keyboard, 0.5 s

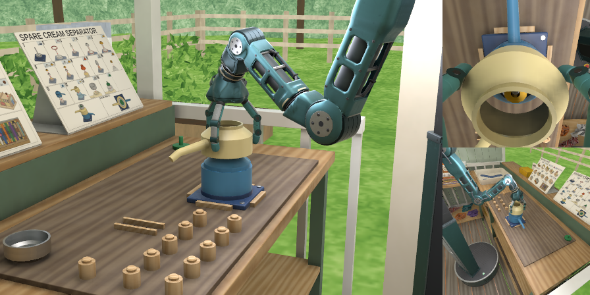R 16 331 1328, 0 100 0, 59 0 -81, 118, tips 0 -70 153, 57 33 152, -58 34 153. Base. Camera 491, 0 26 97, 100 0 0

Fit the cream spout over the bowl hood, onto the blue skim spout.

> f30 x15
